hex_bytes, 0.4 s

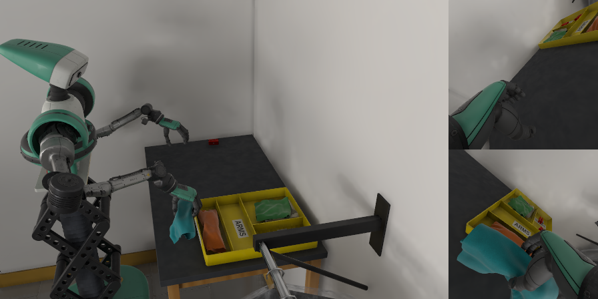R -159 949 1308, 1 100 1, 98 -2 21, 53, tips 17 -1 124, 21 68 126, 4 66 126, -13 63 123, -27 62 109. L -255 947 1878, 23 97 -5, -95 23 18, 66, tips 15 -6 124, 21 -88 125, 4 -88 125, -12 -88 122, -27 -90 109. Base. Camera 1069, -1 47 88, 100 3 0

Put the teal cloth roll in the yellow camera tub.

7FE93A7CB7DD7FE7FE9A98008008008008008008008008008008008008008008008008008008008008004E6800800800800800800800800800800800800800800800800800800
